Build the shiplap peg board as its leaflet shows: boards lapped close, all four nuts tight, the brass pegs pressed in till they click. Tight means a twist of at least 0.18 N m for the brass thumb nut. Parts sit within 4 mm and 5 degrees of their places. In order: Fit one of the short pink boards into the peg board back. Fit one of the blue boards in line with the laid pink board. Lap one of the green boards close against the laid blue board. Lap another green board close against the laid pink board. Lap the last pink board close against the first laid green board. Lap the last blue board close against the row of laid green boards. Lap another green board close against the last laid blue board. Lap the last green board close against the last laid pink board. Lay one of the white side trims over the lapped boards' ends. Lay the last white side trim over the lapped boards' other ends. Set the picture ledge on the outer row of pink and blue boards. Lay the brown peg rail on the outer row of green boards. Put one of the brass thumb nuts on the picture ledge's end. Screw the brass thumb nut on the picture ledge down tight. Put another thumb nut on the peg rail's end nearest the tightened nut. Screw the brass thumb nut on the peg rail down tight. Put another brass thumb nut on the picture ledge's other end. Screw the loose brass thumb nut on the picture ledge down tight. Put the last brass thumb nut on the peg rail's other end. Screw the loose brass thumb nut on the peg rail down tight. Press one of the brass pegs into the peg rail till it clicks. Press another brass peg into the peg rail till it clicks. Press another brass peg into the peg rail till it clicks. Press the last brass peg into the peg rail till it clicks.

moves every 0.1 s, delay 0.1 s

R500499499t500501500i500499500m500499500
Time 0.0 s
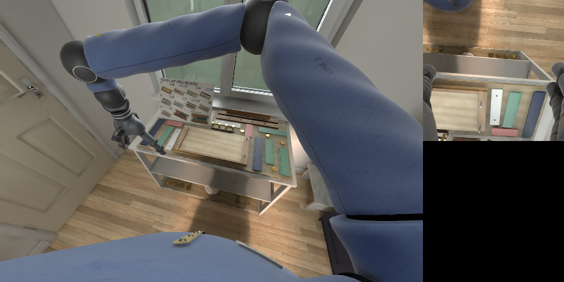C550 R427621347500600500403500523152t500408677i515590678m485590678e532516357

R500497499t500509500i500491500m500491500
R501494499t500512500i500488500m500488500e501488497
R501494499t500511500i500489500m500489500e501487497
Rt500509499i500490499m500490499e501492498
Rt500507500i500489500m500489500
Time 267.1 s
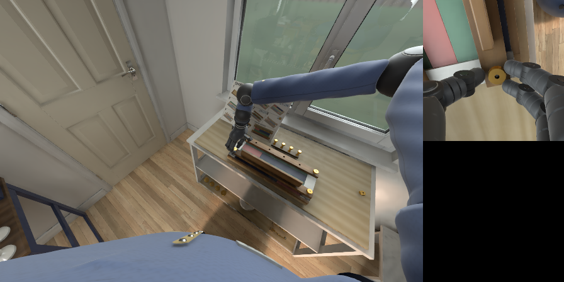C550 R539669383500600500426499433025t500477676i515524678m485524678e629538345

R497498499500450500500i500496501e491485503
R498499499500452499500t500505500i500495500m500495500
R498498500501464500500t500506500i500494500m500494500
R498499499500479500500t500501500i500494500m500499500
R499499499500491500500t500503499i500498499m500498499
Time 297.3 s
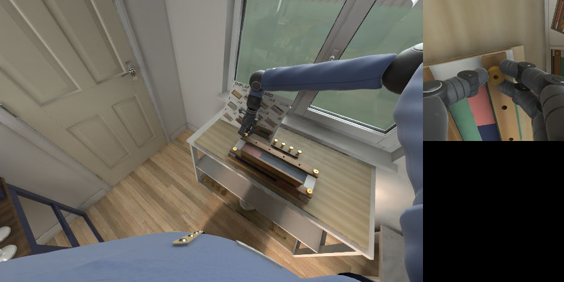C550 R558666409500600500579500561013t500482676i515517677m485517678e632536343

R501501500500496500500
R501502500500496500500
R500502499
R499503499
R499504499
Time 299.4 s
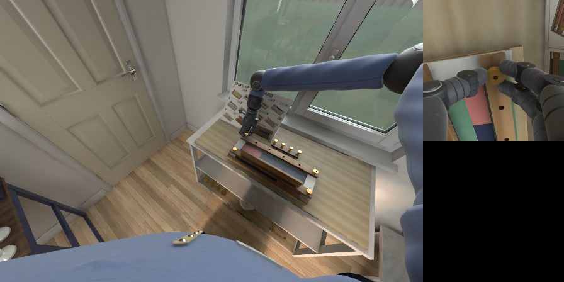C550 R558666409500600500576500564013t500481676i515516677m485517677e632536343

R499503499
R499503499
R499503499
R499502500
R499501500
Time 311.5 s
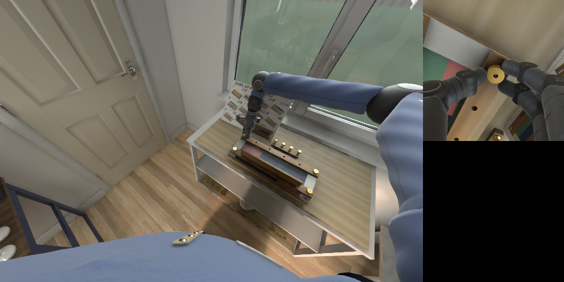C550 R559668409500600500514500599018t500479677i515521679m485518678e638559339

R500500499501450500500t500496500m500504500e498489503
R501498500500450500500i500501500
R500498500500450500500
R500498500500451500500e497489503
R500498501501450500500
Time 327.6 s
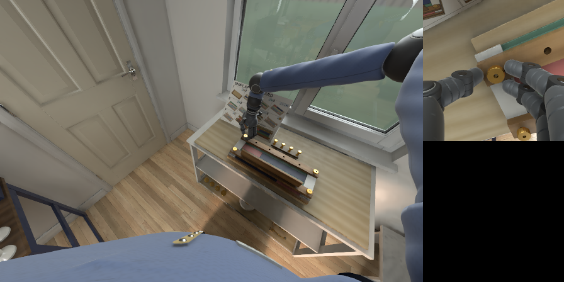C550 R558668410500600500552500415027t500475676i515524678m485524678e626527345

R499498498501448500500
R499499497501448500500
R499498498500447500500e484480503
R498499497500446500500
R499498498501447500500
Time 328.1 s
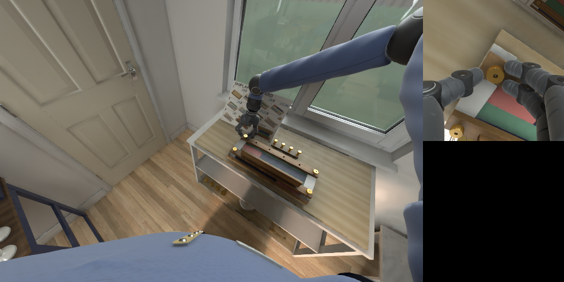C550 R558669410500600500600500493027t500475676i515524678m485524678e619517346

R500499498501450500500t500502500i500497500m500497500
R500499498500463500500t500504500i500495500m500495500e493495502
R500500498500479500500i500495500e503507501
R500500499500491500500t500504501i500495500m500495500
Rt500504501i500500499m500495500
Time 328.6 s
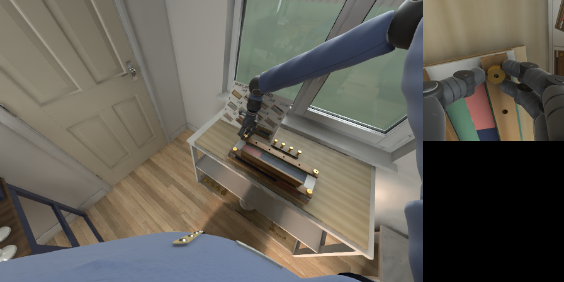C550 R559669409500600500578500563020t500478676i515521678m485520678e615511347

Rt500504500i500501500m500495500
Rt500501500i500498500m500499500
Rt500505498i500494499m500497499
Rt500508496i500490497m500494497
R498499500500507500500t500512495i500489496m500490496e511518500
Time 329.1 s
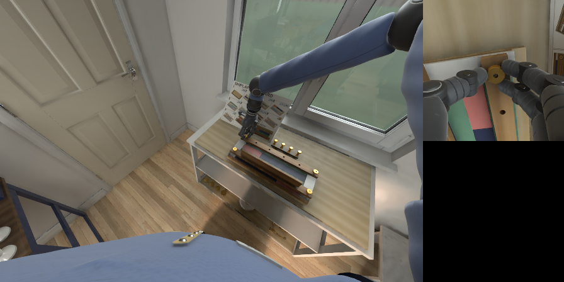C550 R559669409500600500576500565016t500480677i515520678m485518679e615511346

R498499500500522500500t500514494i500487495m500488495e521529498
R499499501500537500500t500515494i500486495m500487495
R498498501500547500500t500517492i500485494m500487494
R498498502500551500500t500520491i500484494m500486494
R498498502500553500500i500483494m500485494
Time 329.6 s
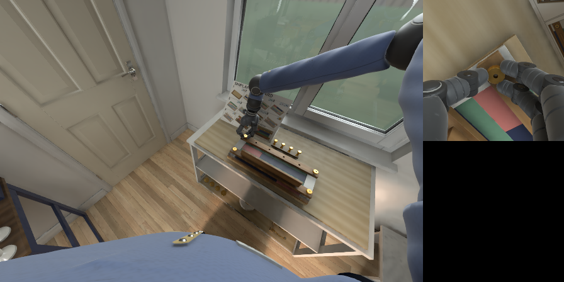C550 R558669409500600500599500514013t500482676i515518678m485516677e623521346

R499498502500553500500t500520491i500483493
R500498502500553500500
R500498502500553500500e507520499
R500498502500553500500
R501497502500552500500e503516500
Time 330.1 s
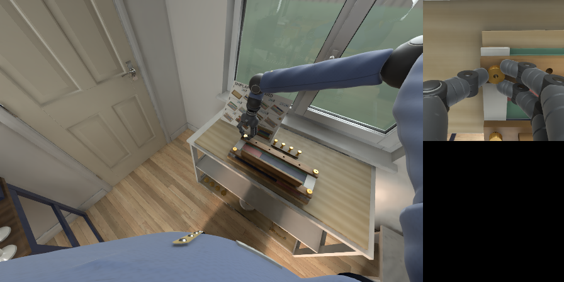C550 R558669410500600500568500427012t500482676i515518678m485515677e629532344

R501497502500548500500e502511500
R501498501500546500500
R502497501500548500500
R502498500500551500500e505517498
R502498500500551500500
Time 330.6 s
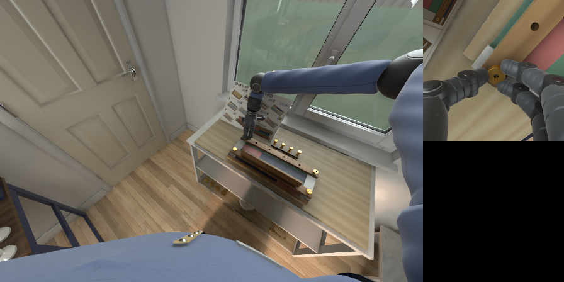C550 R559669410499600500487500401012t500482676i515518678m485516678e632540343

R502497500500551500500
R502498499499551500500
R502498499499549500500e504515498
R501498499500538499500
R500498499500524499500
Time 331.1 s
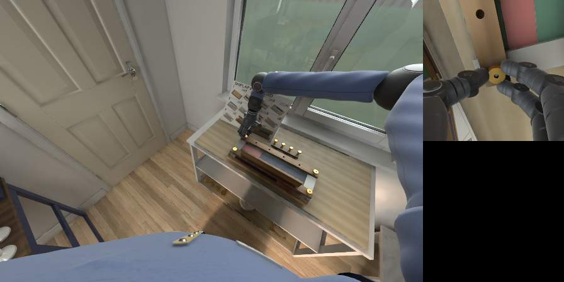C550 R560669410499600500414499449012t500483676i515519678m485516678e635548341

R500498499500511499500e496486503
R500498499500504500500
hold
hold
R500498499500513499500e497495502
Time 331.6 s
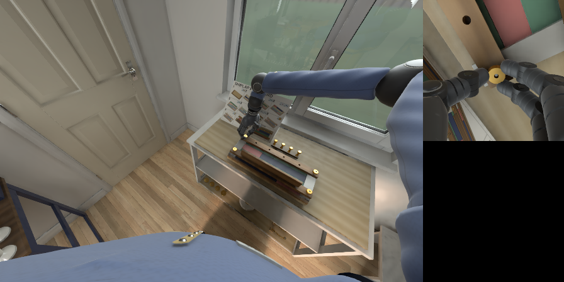C550 R560670410499600500407499462012t500483676i515519678m485516677e635545342

R500498498500528499500e496492502
R500498498500539500500
R500498499500545500500
R501498499500548500500
R501498500500548500500
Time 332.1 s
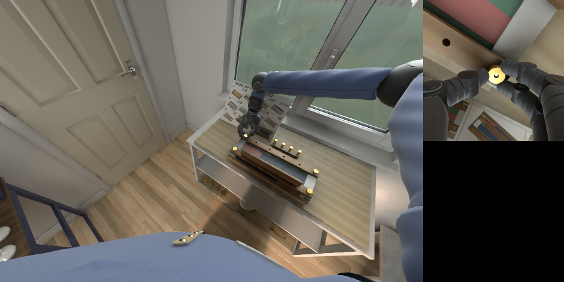C550 R560669410500600500402500521012t500483676i515519678m485516677e635545342

R501498500500548500500
R501498500500548500500e502510499
R501498499500549500500
R500498499500547499500e500510500
R500498499500535499500e499500500
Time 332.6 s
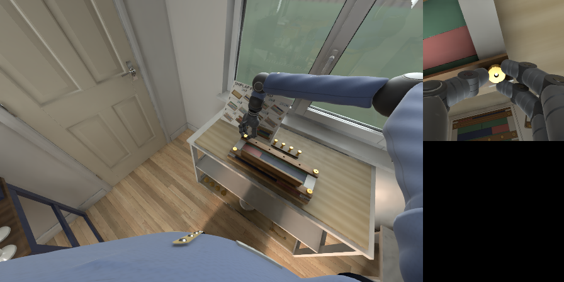C550 R560669409499600500453499588012t500483676i515519678m485515677e638553340

R500498500500520500500e497489503
R501498500500509500500
hold
hold
hold
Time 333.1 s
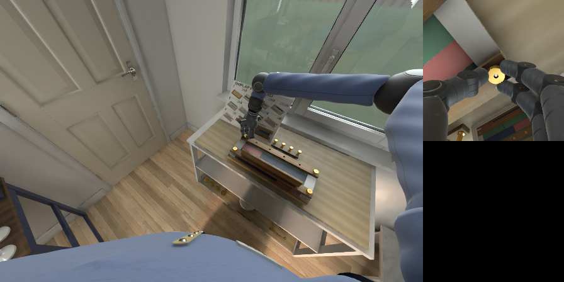C550 R560669409499600500478500597012t500482676i515518677m485516678e637551340

R501499499500510499500e496489503
R501499499500519499500
R501498499500525500500
R501499498500527500500e497485502
R501499498500522500500
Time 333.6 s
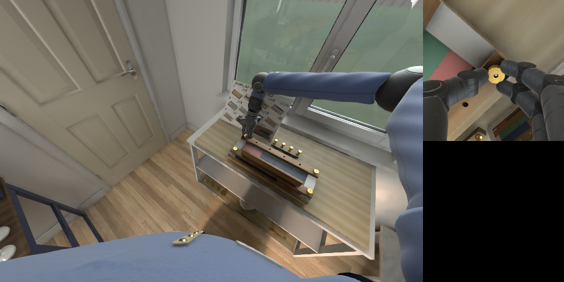C550 R560669409499600500505500600012t500482676i515518677m485515677e637549341

R500498499500513499500
R500499499500506500500
hold
hold
R500498499t500515494i500487495m500489496
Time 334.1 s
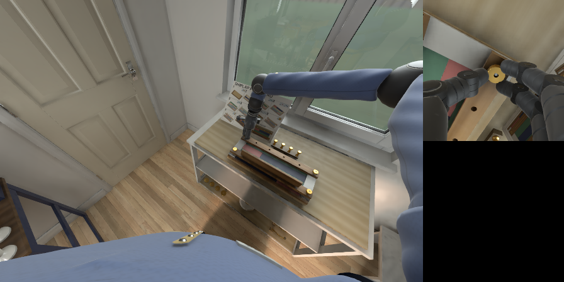C550 R560670409499600501521499598012t500482676i515518678m485515677e636546341

Rt500505499i500495499m500496499
R499497499t500499500i500501500m500501500
R499495499t500498500i500502500m500502500
R500492499t500497499i500503499m500502499
R501488498t500501499i500499499m500498499
R507486497t500499500i500501500m500501500
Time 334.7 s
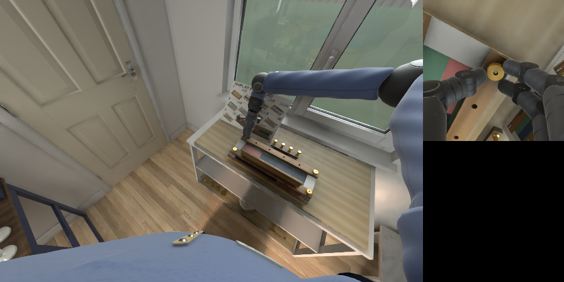C550 R560668409500600501522499598018t500479676i515521678m485517677e636545341

R517487495499499500500t500499500i500501500m500504500
R535492490499498500500t500497501m500505501e523493483
R550497486500497500500i500501500e534495474
R560498484500497500500e538497469
R564498483500497499500m500501500e539498466
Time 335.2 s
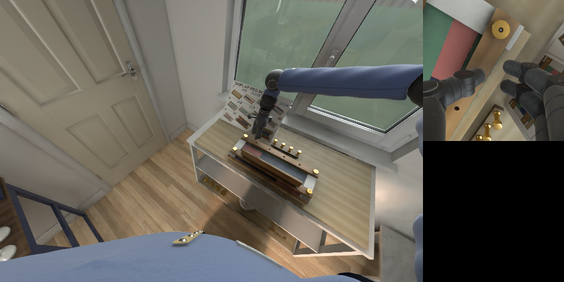C550 R577663404500600500519500598022t500477677i515522678m485521678e646541333

R564499483500497499500m500501500e537499465
R563499484500497500500e534498465
R560499484499497500500e530499467
R554501485499497499500e526501470
R537508490e516504481
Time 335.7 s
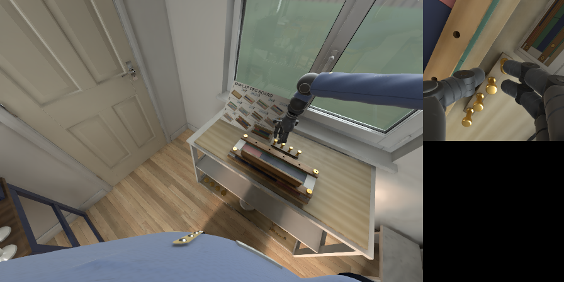C550 R610664396500600500513500599023t500477677i515522678m485522678e665539315

R519515495
R505511498
hold
R499498499
hold
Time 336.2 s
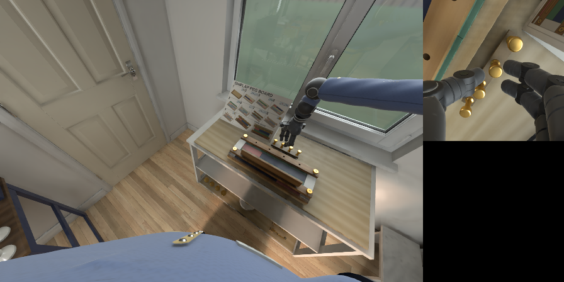C550 R618668394500600499512501599023t500477677i515522678m485522678e670540310

hold
R499499499
R500501499
R500506499501499500500
R499510500
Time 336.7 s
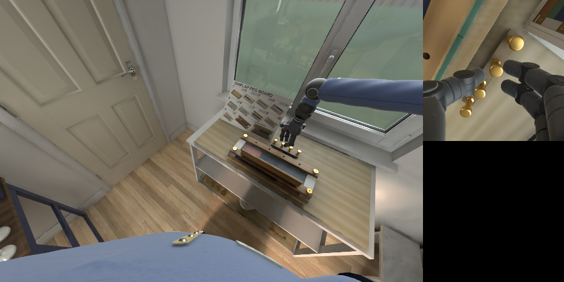C550 R618669394500600499512501599023t500477677i515522678m485522678e670540310

R499510499500500500500
R499508500t500504500i500497500m500496500
R499505499t500505500i500496500m500495500
Rt500505500
R499499499t500505500i500496500m500495500
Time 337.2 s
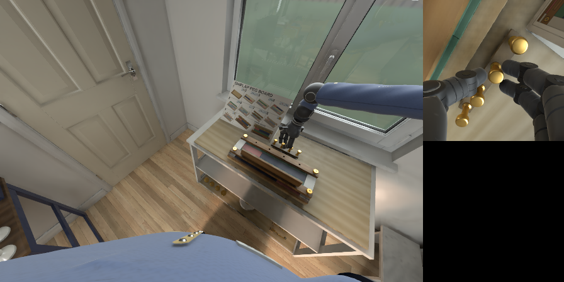C550 R618674394500600499512500599017t500480677i515520678m485519678e669543310

Rt500505500i500496500m500495500
Rt500501500i500501500m500495500
Rt500502500i500499500m500499500
Rt500509496i500493498m500494497
Rt500517492i500487495m500489495
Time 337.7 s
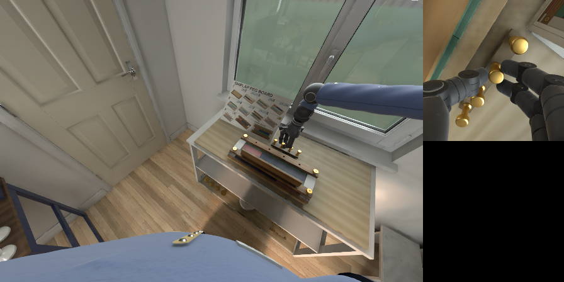C550 R618674394500600500512500599012t500482677i515519678m485515679e670543310

R499496500
R499493500m500489496
R499489499i500488496
R498486499
R498480498t500514494
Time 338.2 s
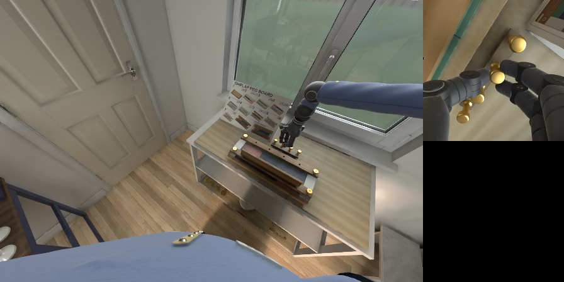C550 R618671394500600500512500599008t500485676i515518678m485514678e670543310

R498475496500498500500t500516493i500485494m500488495e502487496
R496470488500492500500t500518492i500484494m500486494e505481491
R492468478500485500500t500520491i500482493m500484494
R488477467500478500500
R487489460499473500500
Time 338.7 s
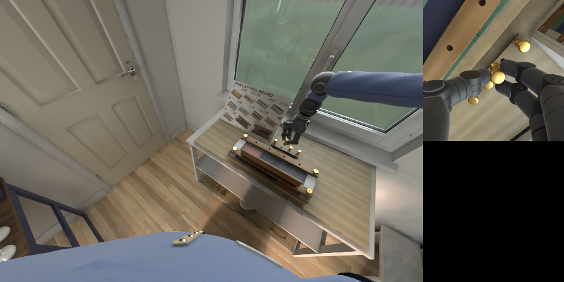C550 R616658388500600501497499600008t500485676i515517678m485513677e673534305

R487497459499472500500m500486494
R489500463499475500500e509498486
R491504473499482500500e506499491
R494507484499489500500
R496506493499495500500
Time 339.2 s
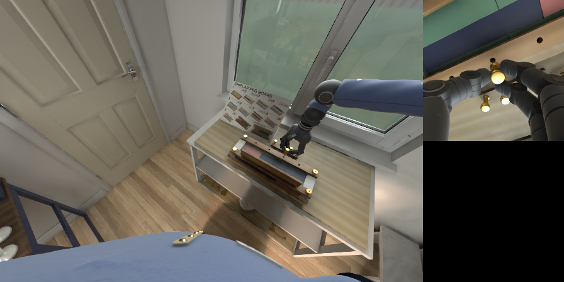C550 R611659371500600500456500590007t500485676i515517678m485513678e678533297

hold
hold
R499498499500500500500
R499498499501500500500
R501500499503500502500
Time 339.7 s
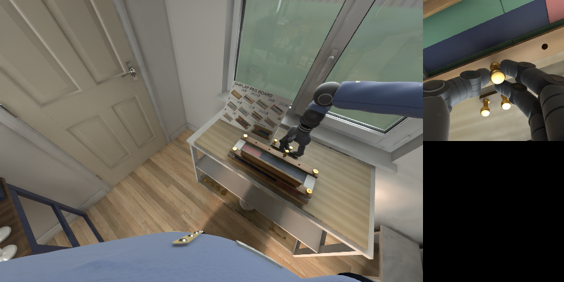C550 R611660370500600500454500589007t500485676i515517678m485513678e678533297

R502501498505500504500
R502502498504500503500
R500502499
R498502500
R498502499
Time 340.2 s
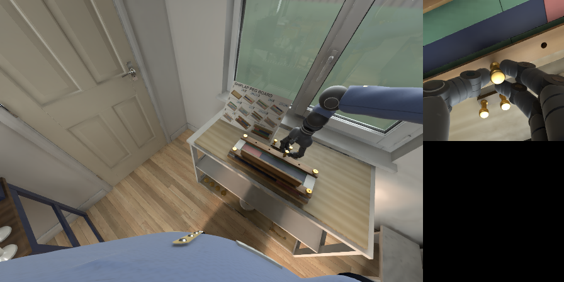C550 R611662370496600505454494589007t500485676i515517678m485513678e681536292

hold
hold
hold
hold
R499502500
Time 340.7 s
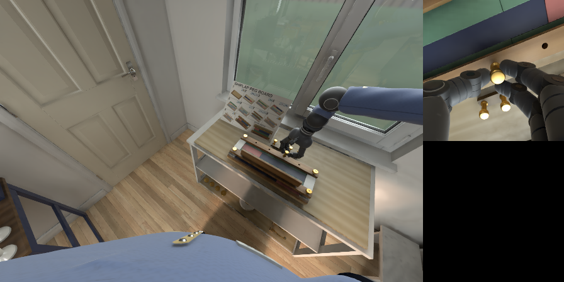C550 R611662370496600505454494589007t500485676i515517678m485513677e681536292

R499505500i500481492
R499507499
R499508499
R499508499
R499508499500500500500
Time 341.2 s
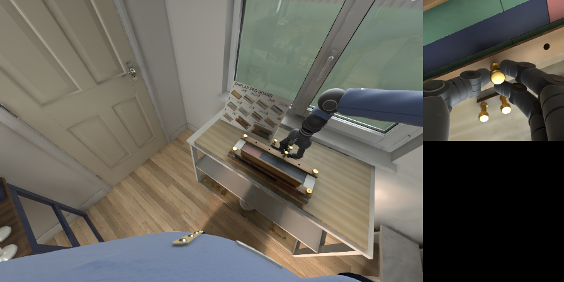C550 R611664370496600505454494588007t500485676i515517677m485512677e682537292

R500506500
R500505499
R499502499
R499500499
R499498499
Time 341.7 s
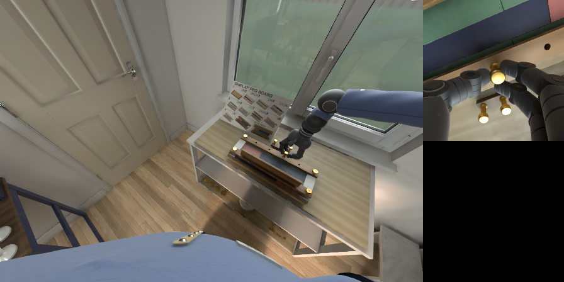C550 R611665370496600505454494588007t500486675i515517677m485512677e682538292

R499497499
R499497499
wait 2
R499498499t500510496i500490496m500493497
Rt500500499i500499500m500499500
Rt500498500i500501500m500501500
R499497499t500497500i500502500m500503500
R499492499t500497500i500504500m500504500e500495499
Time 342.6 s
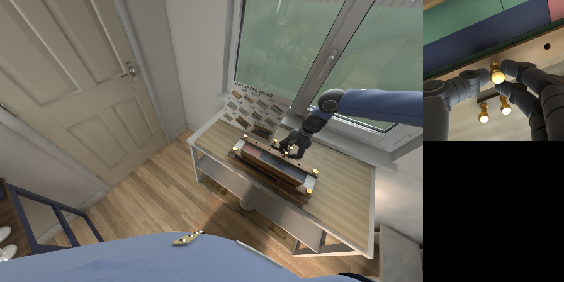C550 R611664370496600505454494588010t500484676i515519678m485513678e681538292

R499487500t500495500i500505500m500507500
R503484504t500495501i500504500m500508500
R510486510499501499500t500496501i500502500m500506500
R522492523498503498500t500497501i500499500
R530498533497505498500t500498500m500501500e491498515
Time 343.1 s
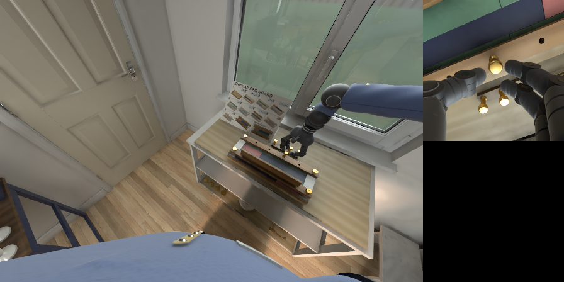C550 R614659372496600504454494589023t500478676i515525678m485522678e681534291

R531509534497505498500i500498500e489502519
R527517529498504497500
R517522517499502498500
R506521506
R500512500
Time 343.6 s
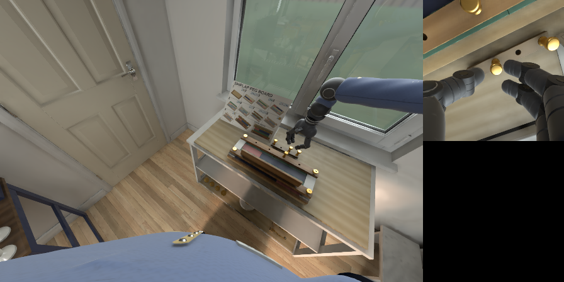C550 R628665386499600499461500592024t500476676i515523678m485523678e676536299

R499503499
R499498499500500499500
hold
hold
hold
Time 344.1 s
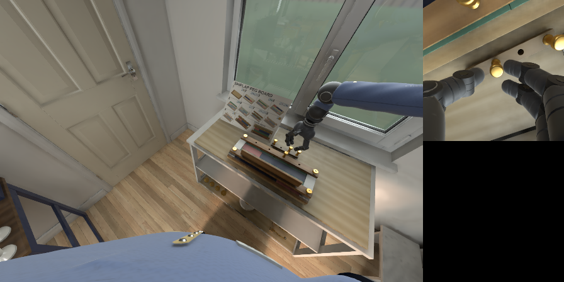C550 R628668387500600499460501592024t500476676i515523678m485523678e676538301

hold
R498500500
R498501500
R499506500
R499510500
R499510499
